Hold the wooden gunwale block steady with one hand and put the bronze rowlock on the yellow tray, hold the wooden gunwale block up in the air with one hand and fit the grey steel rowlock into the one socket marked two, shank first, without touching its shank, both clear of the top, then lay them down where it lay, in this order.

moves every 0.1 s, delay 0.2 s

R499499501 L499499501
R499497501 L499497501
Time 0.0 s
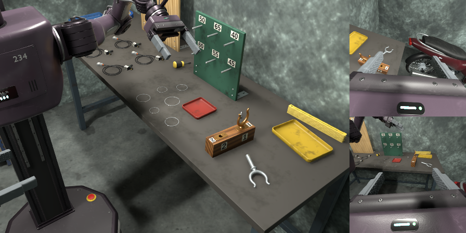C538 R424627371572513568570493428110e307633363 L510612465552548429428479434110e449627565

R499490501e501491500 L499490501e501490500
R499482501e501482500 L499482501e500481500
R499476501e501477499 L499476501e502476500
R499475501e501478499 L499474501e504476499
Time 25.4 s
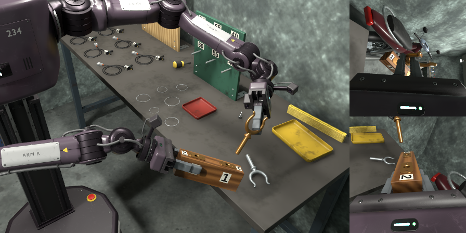C538 R520665407593537496506473404045e380642389 L561648423482531407476406474010e499600522

L520511520507476523500
L520511520506475524500
L519512520504474523500
L520512521502474523500
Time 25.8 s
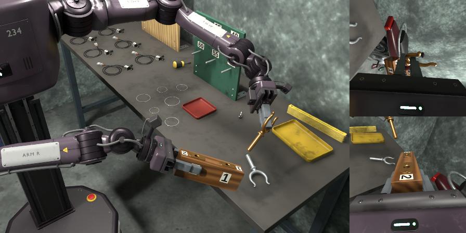C538 R520665407593537496506473404045e380642389 L571654432504539408523410462010e496599527

L519512520500474523500
L519512520500473522500
L518513520499473522500
L518514521497473522500
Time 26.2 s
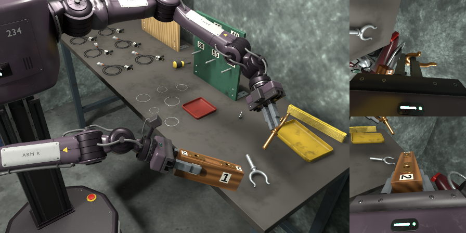C538 R520665407593537496506473404045e380642389 L582661442527548417569430482010e495598530

L518513520496473521500
L517513520495473520500
L517514520494472519500
L517515521494471519500
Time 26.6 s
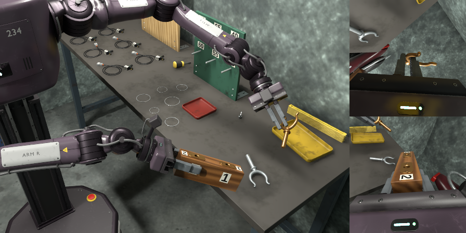C538 R520665407593537496506473404045e380642389 L591668450542555428588457519010e495599530

L517514521493471518500
L516514520492472517500
L516515520491471517500
L516514521490470516500e508509483
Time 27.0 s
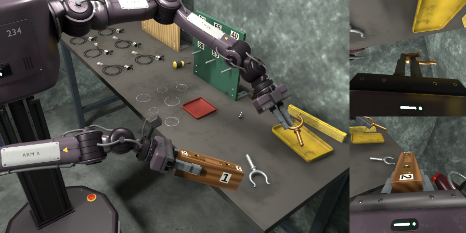C538 R520665407593537496506473404045e380642389 L598675458553562442581483556010e496602527

L515515521490471515500
L515514519489471513500
L513514518490473512500
L511512516492477510500
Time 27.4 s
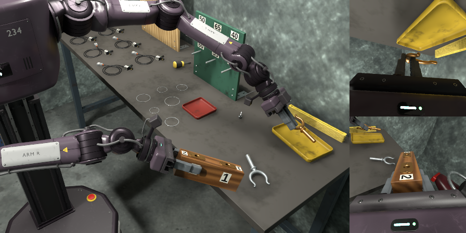C538 R520665407593537496506473404045e380642389 L607684468560569459544514589009e498605521

L506507512494484507500
L502503507496490504500
L499500504
hold
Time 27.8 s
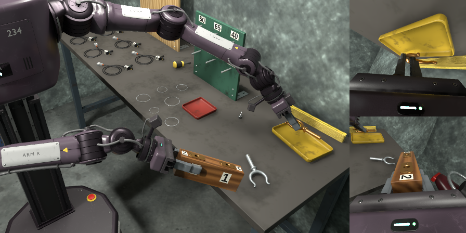C538 R520665407593537496506473404045e379642389 L612688473561572468518526595009e500609515

L498497501500500499500
hold
L497498500
L497499500500500499500
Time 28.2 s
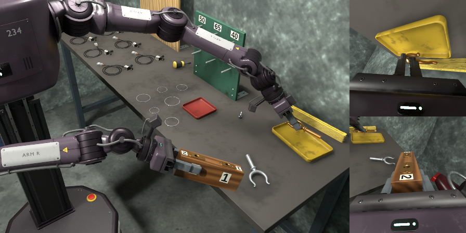C538 R520665407593537496506473404045e379642389 L612688474561573469516527595009e500610514

L497501500501500497500
L497505501501501495500
L497509502501501494500
L497511502501501493500
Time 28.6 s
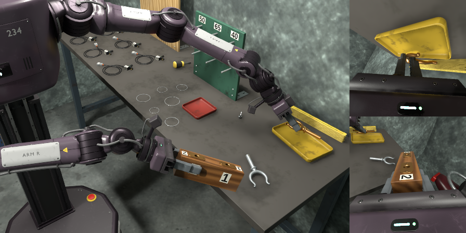C538 R520665407593537496506473404045e379642389 L612690474564571469518525595009e499611515

L496511501501501493500
L497509501501501493500
L497507500500501494500
L497505501500501496500
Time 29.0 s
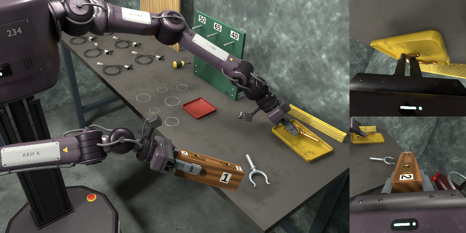C538 R520665407593537496506473404045e380642389 L612696474570564469522522595009e498614516

L497502501500500498518
hold
hold
hold
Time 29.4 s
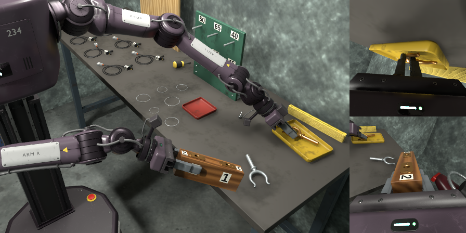C538 R520665407593537496506473404045e379642389 L611698474572562469523521595009e498616516

hold
hold
hold
hold
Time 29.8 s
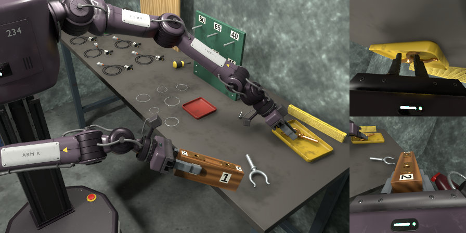C538 R520665407593537496506473404045e380642389 L611698474572562469523521595027e498616516

L498493500
L497486500
L495478497501502500500
L491474492503504502500
L480479480508508505500
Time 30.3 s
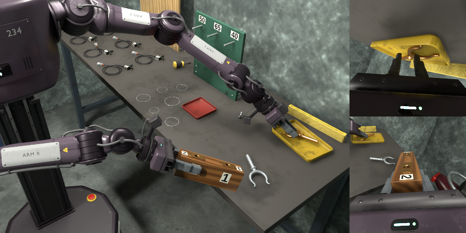C538 R520665407593537496506473404045e380642389 L611693474572562469524520595027e498612519

L469489466512514509500
L462497457515518512500
L457501453518520513500e510498473
L455502451519521513500e511499463
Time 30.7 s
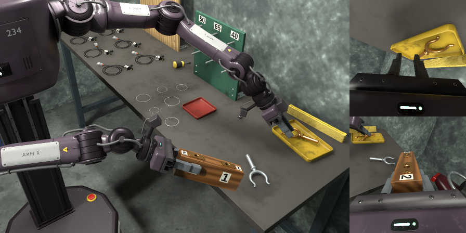C538 R520665407593537495506473404045e380642389 L597688458554578468543507590027e499607519

L456500452518521513500
L458500457516519513500
L463501464515516511500
L473500475511512508500
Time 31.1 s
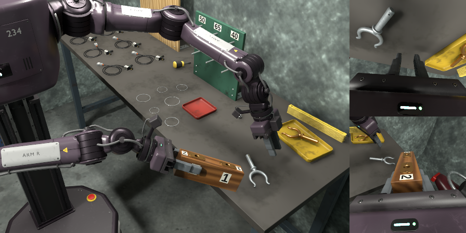C538 R520665407593537496506473404045e380642389 L579689438530593478568495573027e503606504

L483498485506507505500
L491499494503503503500
L495499499501501501500
hold
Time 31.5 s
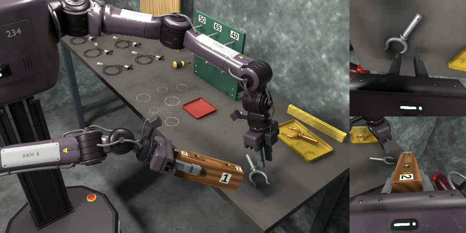C538 R520665407593537496506473404045e380642389 L574689432522596484575494566027e503606491

hold
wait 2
L498499500
hold
L498499501
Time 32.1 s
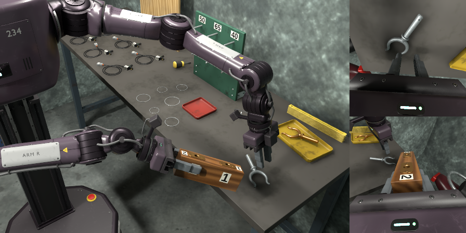C538 R520665407593537496506473404045e380642389 L573689432522596484575494566027e503606491

hold
hold
L498501500
L498504500
L498509499
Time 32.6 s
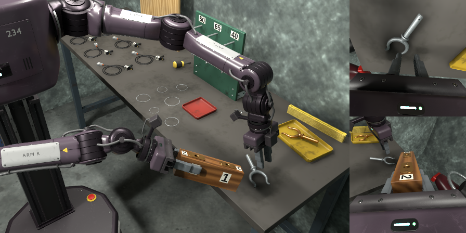C538 R520665407593537496506473404045e380642389 L574690432522596484575494566027e503606491

L499513499500501500500
L499515498
L499514498
L498512500
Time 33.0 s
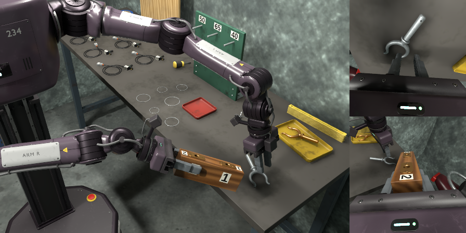C538 R520665407593537496506473404045e380642389 L574696431521596484576494565027e503609487

L497508501
L497505501
L497503501
hold
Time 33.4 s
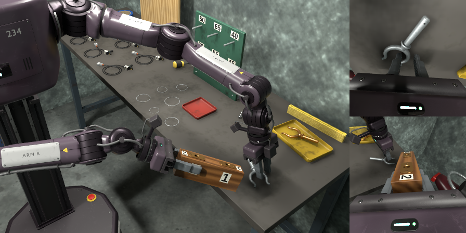C538 R520665407593537496506473404045e380642389 L574701431521596484576494565027e502611484

hold
L497499501499500500473
hold
hold
L498499501501500499500
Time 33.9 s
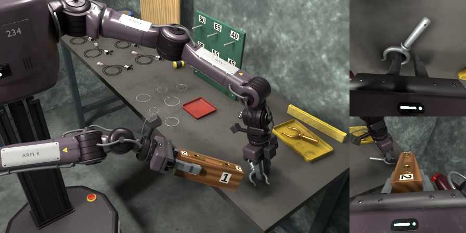C538 R520665407593537496506473404045e380642389 L574701431521596483576495565024e502611485

hold
hold
L498498501
L498495501
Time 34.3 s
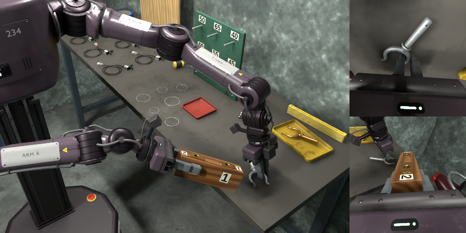C538 R519665407593537496506473404045e380642389 L574701431521596483576494565011e502611484

L498490501
L497482501
L496475501
L496473501
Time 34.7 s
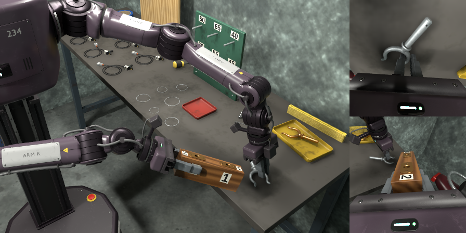C538 R520665407593537496506473404045e380642389 L575699431522596483576494565011e502610487

L497476501
L498485501
hold
L497498500
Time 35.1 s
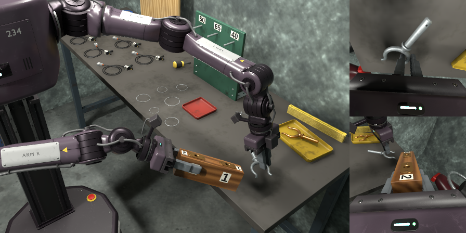C538 R520665407593537496506473404045e380642389 L574689431522596483576494565011e503606490

hold
hold
hold
hold
L497498502
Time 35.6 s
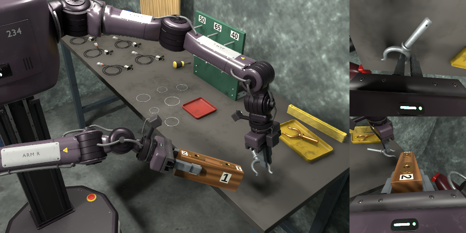C538 R520665407593537496506473404045e380642389 L574689431522596483576494565011e503606489

hold
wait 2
L495490500497500500500
L492481498494500500500e501493515
L488469498490500500500e501488528
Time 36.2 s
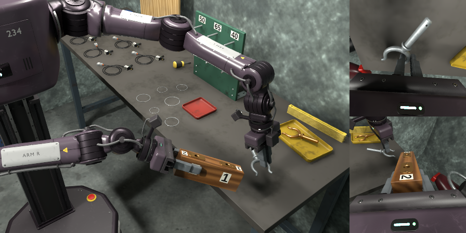C538 R520665407593537496506473404045e380642389 L574689431522596483576495565011e503606492

L485457496486499501500e498489536
L484451496484499501500
L483448495482500501500
R499496502502500499500 L482448494481499500500
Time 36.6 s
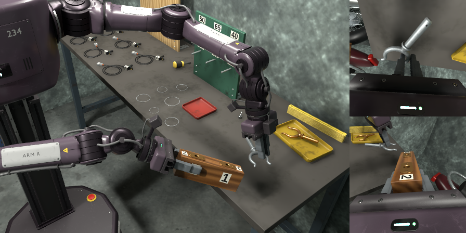C538 R520665407593537496506473404045e380642389 L570674429522592467575506566011e503601509

R500494506504499498500 L481448494480499500500
R503491513508498497500 L480448493477499501500
R505489519513497497500 L478449493475499501500
R506485524516496497500 L476450493473499500500
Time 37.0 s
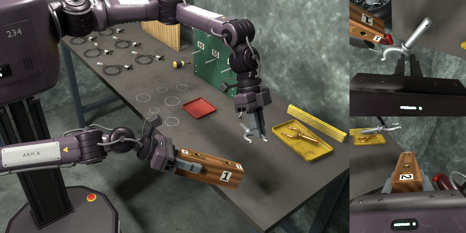C538 R520664409593536498507477403045e380643390 L562652427522578442574525562011e497596527

R506483525517495497500 L474453493471499500500
R506483525517495496500 L472459493469499500500
R506484523517496496500 L471465493467499500500
R505487519514497497500 L471475495467499500500
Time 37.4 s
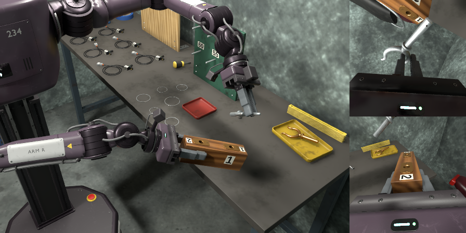C538 R524658420594531513513501401045e383644395 L552631423523548416573549548011e486590543

R504489515511498498500 L472485497469499500500
R502492511507498498500e507494504 L478494499476499500500
R500494506504499498500e505493499 L484501500483499500500e508509493
R499496502 L489504501490500500500
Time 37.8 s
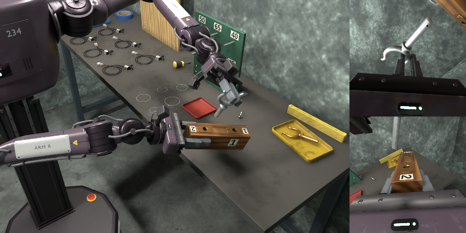C538 R527653428594524523518521404045e386643399 L539622421525503403572567520011e482589547

R498498501501500499500 L493503501
L496502501
hold
hold
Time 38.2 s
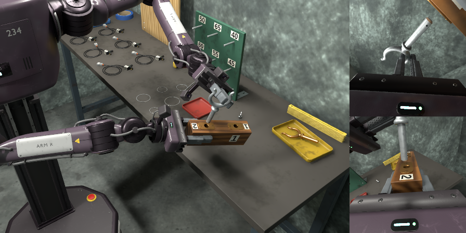C538 R527653429594523524519523404045e386642399 L536625422525494403572568514011e484590546

hold
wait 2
L499498499
hold
hold
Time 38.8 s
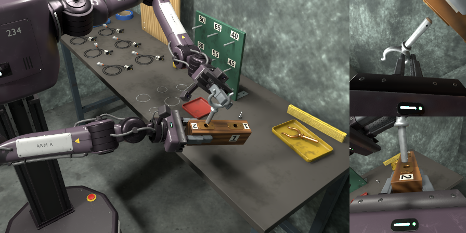C538 R527653429594524524519523404045e386642399 L537625421525495403572568515011e484591545

hold
L498499501
L497500501499500500500
L497500501498499499500
L496501502
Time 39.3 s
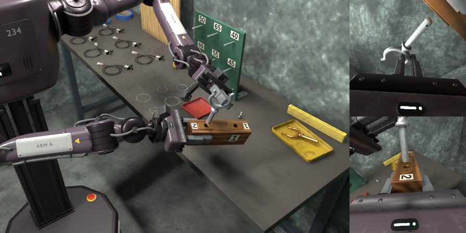C538 R527653429594524524519523404045e386642399 L536625421525494403572568514011e484591545

L495502502499500499500
L496503502
L496503501499500500500
L496502500
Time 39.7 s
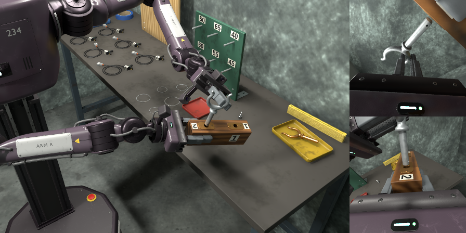C538 R527653429594524524519523404045e386642399 L536626422525492404572568514011e484591545

L497501500
L497501500
L498501500
L498501501
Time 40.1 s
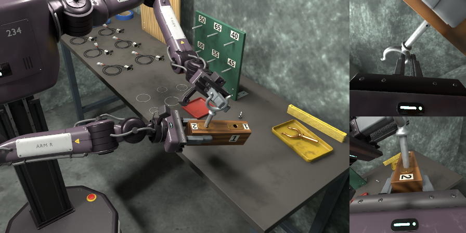C538 R527653428594524524519523404045e386642399 L535627422525491404572568513011e485591544

L498501502
L498500502
L497501501
hold
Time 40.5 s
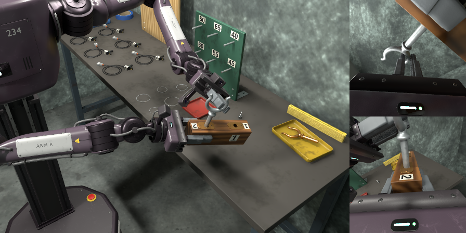C538 R527653429594523524519523404045e386642399 L535629423525492404572568513011e485591544

hold
L498500500
L498502501
L497505502500500501500
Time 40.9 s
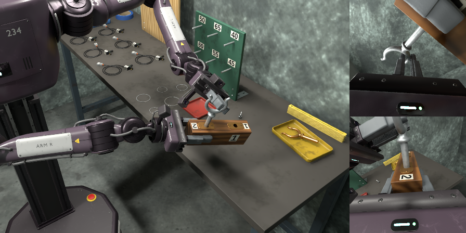C538 R527653428594523524519523404045e386642399 L535629422525492404572568513011e485592544

L496508502
L496510502
L495510502
L495510502
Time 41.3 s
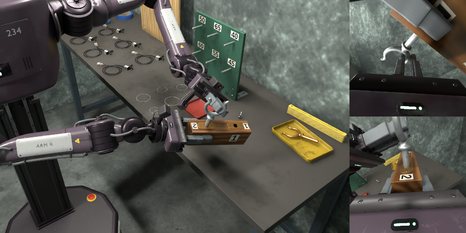C538 R527653429594524524519523404045e386642399 L534634423525492404572569513011e486592543

L495510503
L496509503
L496507502
L497504501
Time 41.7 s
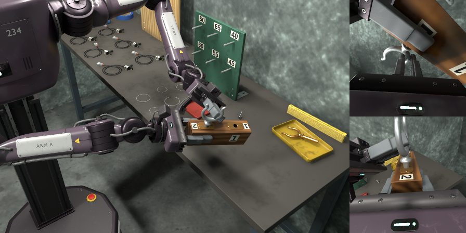C538 R527653429594524524519523404045e386642399 L533639424525492404572569513011e488593541

L497502501
hold
hold
L498499500
